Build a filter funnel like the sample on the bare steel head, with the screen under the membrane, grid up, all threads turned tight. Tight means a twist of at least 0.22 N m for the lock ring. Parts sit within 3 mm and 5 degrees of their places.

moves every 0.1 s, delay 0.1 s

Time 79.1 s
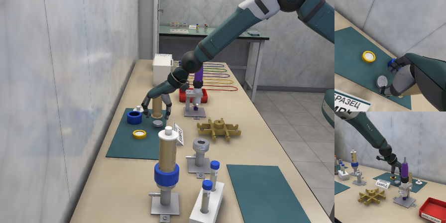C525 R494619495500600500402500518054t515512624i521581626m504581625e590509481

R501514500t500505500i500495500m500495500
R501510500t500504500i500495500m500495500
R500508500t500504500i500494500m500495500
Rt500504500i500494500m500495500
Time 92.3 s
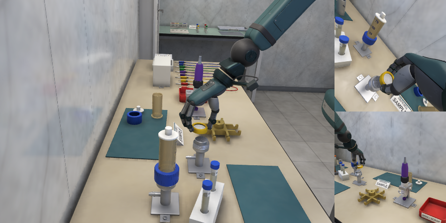C525 R528598435500600500403500477040t515518624i521573625m504574625e618484459

hold
R500500499
hold
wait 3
R500501500500500500500
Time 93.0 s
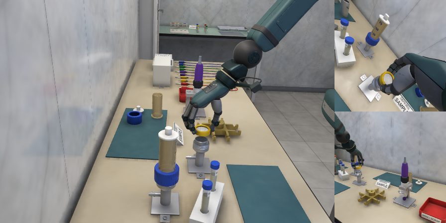C525 R529598434500600500403500477040t515518624i521573625m504574625e618484459

R500504500
R500505500
R500505500
R500506500
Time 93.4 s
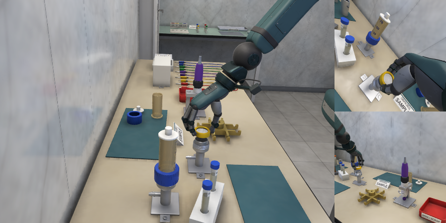C525 R529600434500600500403500477040t515518624i521573625m504574625e617485459

R500506500
R501506499
R501505499
R500505500
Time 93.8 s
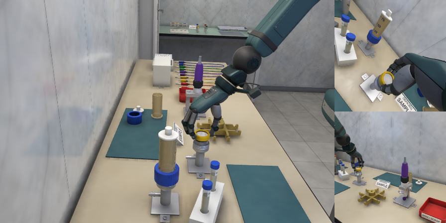C525 R529602433500600500403500477040t515518624i521573625m504574625e615486458

R500506500
R500506500
R500506500
R500504500
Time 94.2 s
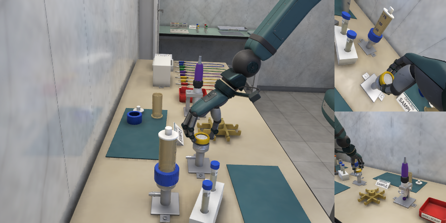C525 R529605433500600500403500477040t515518624i521573625m504574625e614487458

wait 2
Rt500507499i500496499m500498499
Rt500499500i500499500m500499500
Rt500498500i500502500m500502500
Rt500496500i500504500m500504500
Rt500494500i500509500m500508500
hold
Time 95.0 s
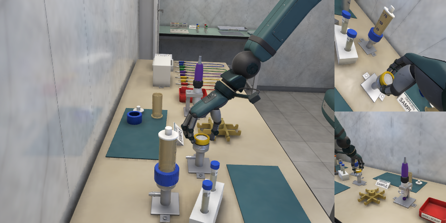C525 R529605433500600500403500477045t515516624i521575625m504576625e613487458

Rt500497500i500505500m500504500
Rt501500500
R500496500
R500488501
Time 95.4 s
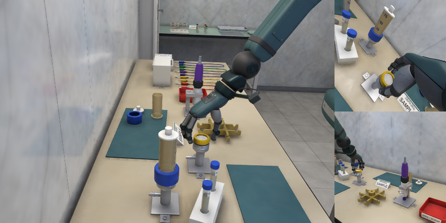C525 R529605433500600500403500477056t515511624i521582625m504582625e613487458

R499479503
R497473507500501500500
R493473516500504500500
R488478528500506500500
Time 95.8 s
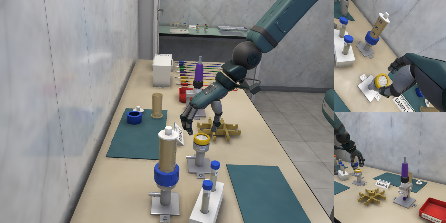C525 R528596436500600500402500478055t515512624i521582625m504582625e619483460

R484485539500508500500
R481489547500510500500
R479492552500511500500
R478494553500511500500
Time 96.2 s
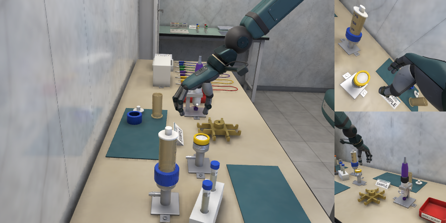C525 R522590450500600500401500489055t515512624i521582625m504582625e619483464

R478496554500510500500
R479497555501510500500
R479497555500510500500
R478498554500509500500
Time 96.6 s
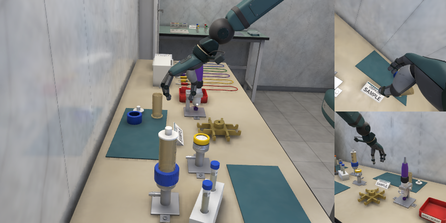C525 R512588472500600500400500505055t515512624i521582625m504582625e614486471

R479500554501509500500
R479502554501508501500
R479504553501508501500
R480507552500508501500
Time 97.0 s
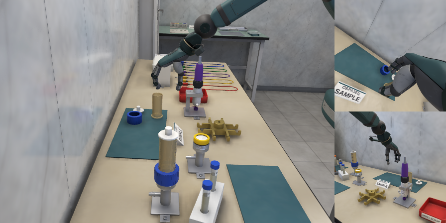C525 R502588494500600500402501518055t515512624i521582625m504582625e606492478

R482512546500507501500
R486518537500505500500
R491520525501503500500
R496518513
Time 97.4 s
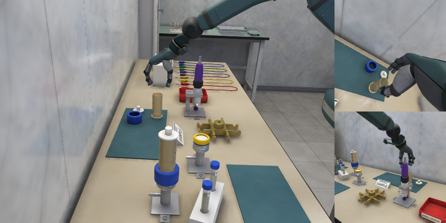C525 R494593513501600500404501528055t515512624i521582625m504582625e598501486

R499513505
hold
hold
hold
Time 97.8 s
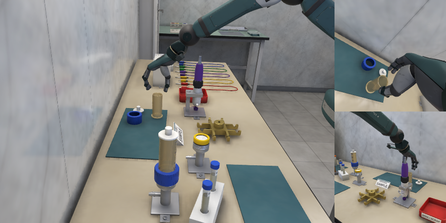C525 R492598517500600500404500529055t515512624i521582625m504582625e595505488

hold
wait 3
R500506500
R500513499
R500519500
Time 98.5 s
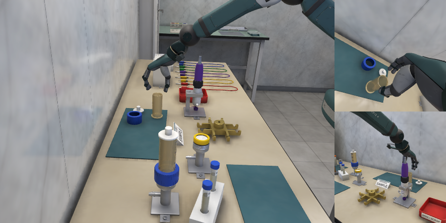C525 R492599517500600500404500529055t515512624i521582625m504582625e595505488

R500522500t500505500i500495500m500495500
R500522500
R500519500t500505500i500495500m500495500
R500514500t500504500i500495500m500495500
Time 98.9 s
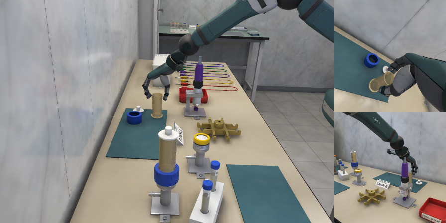C525 R492608516500600500404500529049t515515624i521579625m504579625e592509489

R500509500t500504500i500495500m500495500
R500505500t500504500i500495500m500495500
Rt500504500i500495500m500495500
Rt500504500i500495500m500495500
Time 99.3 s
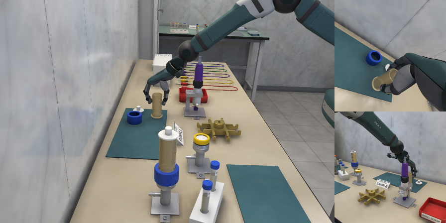C525 R492613516500600500404500529039t516519624i521573625m504573625e591511490

Rt500499500i500495500m500498500
Rt500504499i500498499
Rt500510498i500496499m500499499
Rt501515497i500494498m500497499
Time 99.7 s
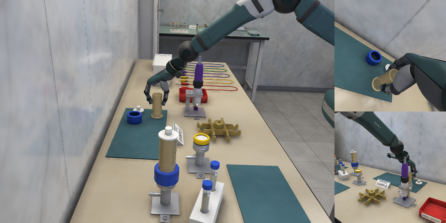C525 R492613516500600500404500529036t515519624i521569626m504570625e591511490

hold
R500498500t501513498i499491498m500495499
R500492500
R501484499m500494498
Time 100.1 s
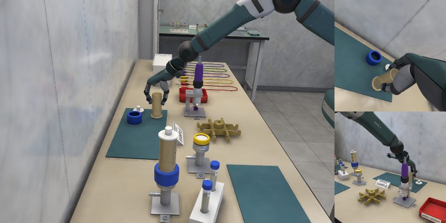C525 R492612516500600500404500529033t515522624i522570625m504571625e591511490

R503476494
R505471488500499500500
R509472478500497500500
R513476468500495500500
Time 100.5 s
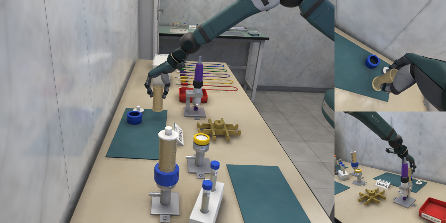C525 R494603514500600500404500529033t515521624i521569625m504570625e595505488

R517481460500494500500
R519483454500493500500
R519485451500493499500
R519487450499492499500
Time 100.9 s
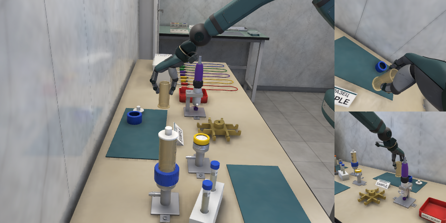C525 R502593496499600501402499519033t515521624i521569625m504570625e605493478

R520488450500492499500
R520488450500491499500
R520487450500491500500
R520488449499491500500
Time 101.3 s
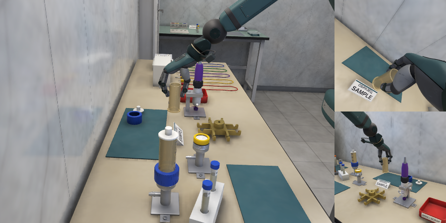C525 R510589477500600501400500508033t515521624i521569625m504570625e612487472

R520488449499491499500
R520488449500490499500
R520490450500490499500
R519492451500490500500
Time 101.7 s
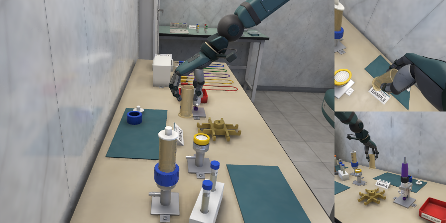C525 R519583457500600500400500494033t515521624i521569625m504570625e621482466

R516496456500491500500
R514500463499493500500
R510503472499495499500
R507504481500496499500
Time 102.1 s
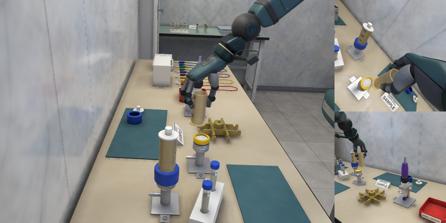C525 R526582439500600500402500480033t515521624i521569625m504570625e626480462

R504503490
R502501496
hold
hold
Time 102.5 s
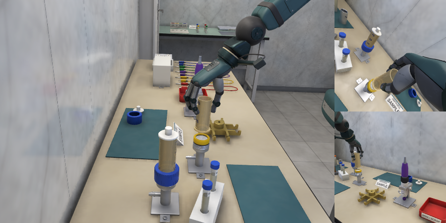C525 R529583434500600500403500477033t515521624i521569625m504570625e626480461

hold
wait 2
R500501500
R500503500
R500505500
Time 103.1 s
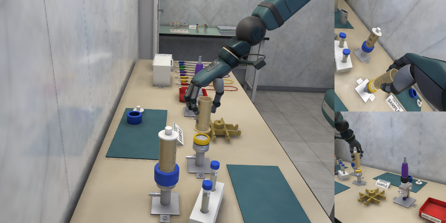C525 R529583434500600500403500477033t515521624i521569625m504570625e626480461

R501505500
R501505500
R500505500
R500505500
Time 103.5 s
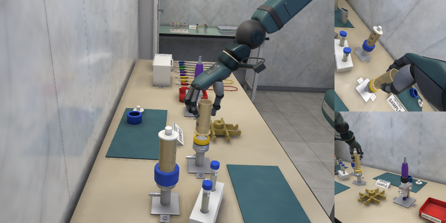C525 R529586434500600500403500477033t515521624i521569625m504570625e625481460

R500504500
R501504500
R501505500
R500505500
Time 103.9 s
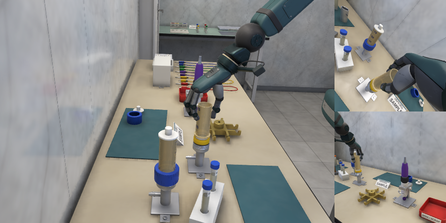C525 R529587434500600500403500477033t515521624i521569625m504570625e624481460

R500505500
R500504500
hold
hold
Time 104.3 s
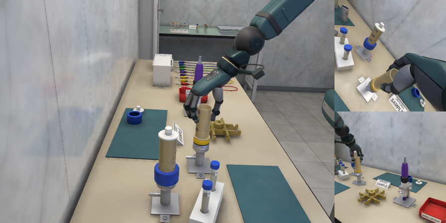C525 R529589434500600500403500477033t515521624i521569625m504570625e623481460

Rt500510498i500494499m501497499
Rt500503500i500498500m500499500
Rt500499500i500501500m500501500
Rt500497500i500503500m500503500
Rt500495500i500505500m500505500
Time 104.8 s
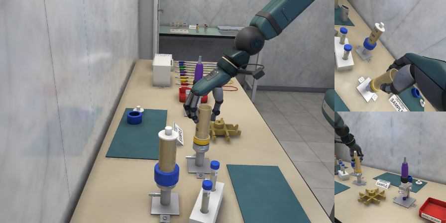C525 R529589434500600500403500477035t515520625i521570625m504570625e623481460

Rt500491500i500511500m500510500
Rt500494500i500508500m500508500
R500500500t500497500m500505500
hold
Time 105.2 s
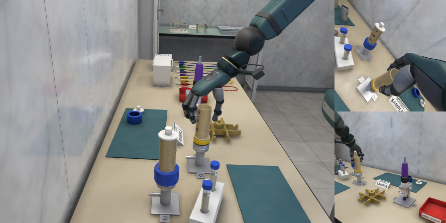C525 R529589434500600500403500477051t515513625i521579625m504579625e623481460

hold
R500499500
R500492500
R500483500
R500473500
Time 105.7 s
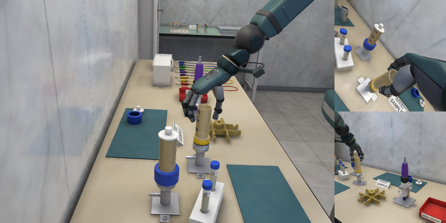C525 R529587434500600500403500477053t515513625i521580625m504580625e624481460

R499467501t500495500i500506500m500505500
R496468506500502500500t500489500i500512500m500511500
R492474513499504500500
R487484522497509500500i500506500
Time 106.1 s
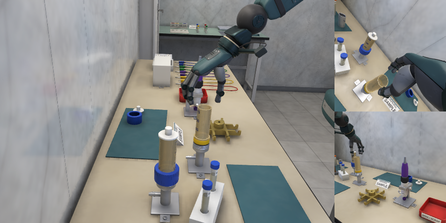C525 R528574435500600500402500479067t515506625i521588626m504588625e630478462

R483494528495513499500
R481501531494515499500
R482505531493516500500
R484508530492517501500
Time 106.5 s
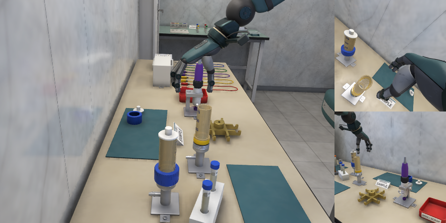C525 R520572446501600492400501498075t515502625i521592626m504591625e627479464

R484509529492516502500
R485511528492516502500
R486511527492516502500
R486511527492515502500
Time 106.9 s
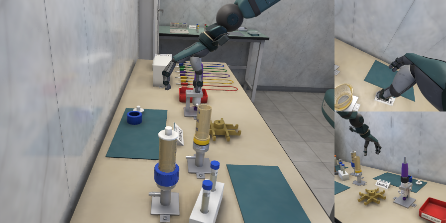C525 R512577458495598479403500526075t515502625i521592626m504591625e621482468

R486512527492515503500
R486513527492515504500
R486513527491515505500
R486513527491515506500
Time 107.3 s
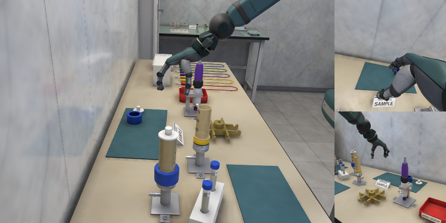C525 R506581468486594470410500544075t515502625i521592626m504591625e616484470

R486515528491515506500
R486515529492515507500
R485516530492514507500
R484517531492514508500
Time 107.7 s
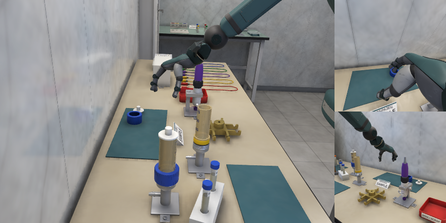C525 R499587479470588463423500563075t515502625i521592626m504591625e610489474

R482519534492514509500
R480522536492514509500
R479524539493513510500
R479526540494512509500
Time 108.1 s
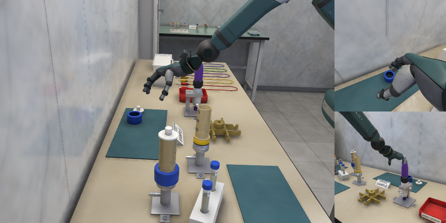C525 R488597495449576461439500579075t515502625i521592626m504591625e598499481

R479527539495510508500
R482528532498507505500
R487528523500504502500
R494523514
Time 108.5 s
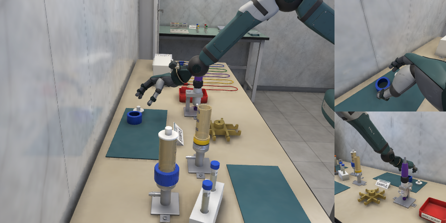C525 R480609508440571463448500585075t515502625i521592626m504591625e590512487

R498517507
R500509503
hold
hold
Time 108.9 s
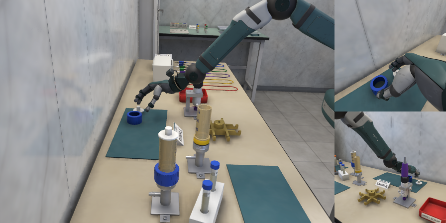C525 R479613510439571464448500586075t515502625i521592626m504591625e588516489

hold
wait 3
R494502496500499500500
R488505492
R484508490500498500500
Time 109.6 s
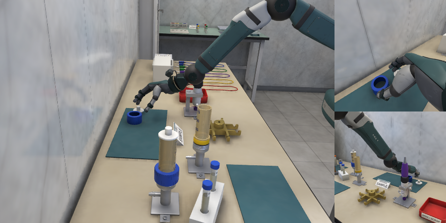C525 R477614508440571463447500585075t515502625i521592626m504591625e586518488

R485512490500498500500t500504500i500496500m500495500
R490516493
R495518497500499500500t500504500i500496500m500495500
R498516499t500504500i500496500m500495500
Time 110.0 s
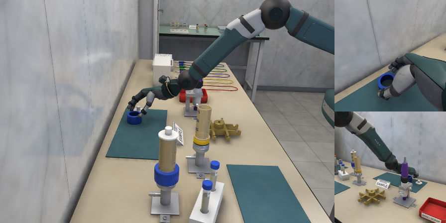C525 R473620505441571462446500584068t515505625i521588626m504587625e583523487

R500511500t500504500i500496500m500495500
R501506500t500504500i500496500m500495500
Rt500504500i500495500m500495500
Rt500504500i500495500m500495500
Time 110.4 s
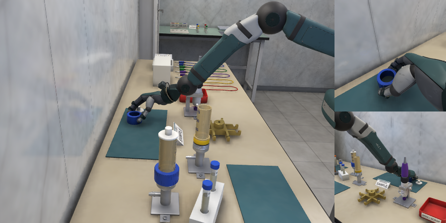C525 R472624505441571462445500584058t515509625i521583626m504581625e582527487

Rt500504500i500495500m500495500
Rt500499500i500495500m500501500
Ri500495500m500501500
Rt500505500i500498500m500498500
Rt501516499i500493499m500494499
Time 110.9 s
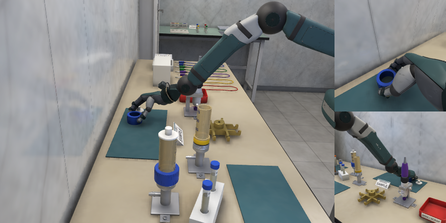C525 R472624505441571462445500584055t515508625i521578626m504580625e582527487

Rt501525496i499488497m500491498
Rt501525496i499485497
R500499500t501526496i499484497m501490498
R500493500t501525496
R500485500
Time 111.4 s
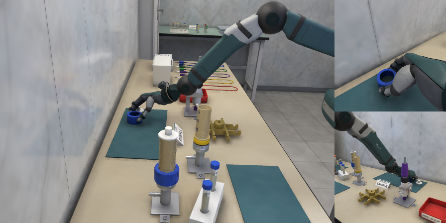C525 R472624505441571462445500584051t515512624i521578625m504578625e582527487

R503476497m500490498
R506470492500499500500
R512468484500498500500
R518469476500497499500
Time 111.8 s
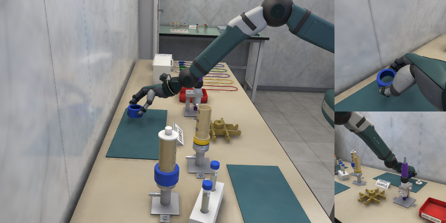C525 R474613503441571461445500583051t515512624i521578625m504578625e587516485

R523472469500496499500
R526474465500495499500
R527475463500494499500
R528476462500494499500
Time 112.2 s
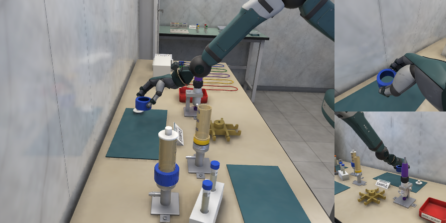C525 R484602492444571458440500580051t515512624i521578625m504578625e593505481

R528477462500494499500
R528477462500494500500
R527477461500493500500
R527477461501493499500
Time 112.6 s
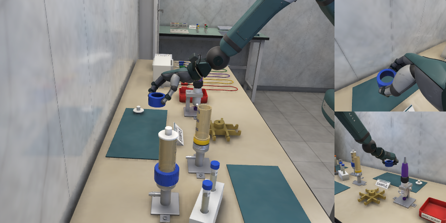C525 R498591474448572454433500574051t515512624i521578625m504578625e608490473

R528477461501493499500
R528477461500493499500
R528478460500492499500
R528479460500492499500
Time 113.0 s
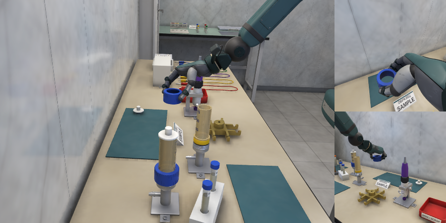C525 R510581459453572449426500567051t515512624i521578625m504578625e621482468

R528480461500492499500
R527483463500492499500
R524490466500492500500
R520496471500493500500
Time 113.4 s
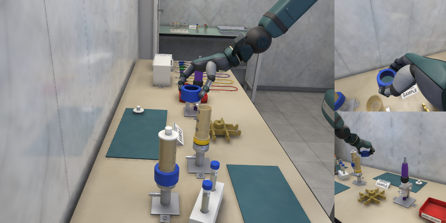C525 R523573444460573445419500558051t515512624i521578625m504578625e634477465

R515501478500495499500
R510503484500496499500
R505503491
hold
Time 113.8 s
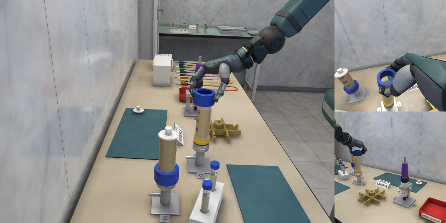C525 R529573436464574442415500553051t515512624i521578625m504578625e636476464

hold
hold
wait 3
R500501500
R500503500
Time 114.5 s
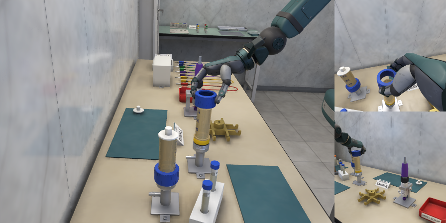C525 R529574435465573442415500552051t515512624i521578625m504578625e636476464

R500505500
R500506500
R500506500
R500505500
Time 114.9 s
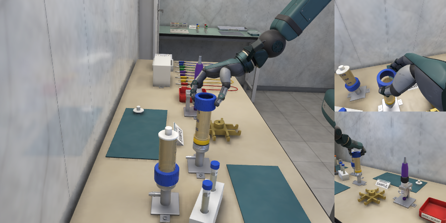C525 R529576435465573442415500552051t515512624i521578625m504578625e634477464

R500505501
R501505501
R501506500
R500506500
